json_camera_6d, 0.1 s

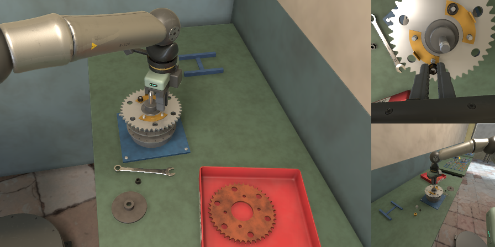R -60 -51 912, -5 69 72, 31 -68 67, 11. Camera 777, 4 -69 -73
{"arm": {"position": [-0.060, -0.051, 0.912], "rotation": [-0.950, -0.256, 0.180, 0.309, -0.678, 0.667], "gripper": 0.011}}

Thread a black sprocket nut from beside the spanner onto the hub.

{"arm": {"position": [-0.060, -0.047, 0.916], "rotation": [-0.949, -0.257, 0.181, 0.311, -0.678, 0.667], "gripper": 0.000}}
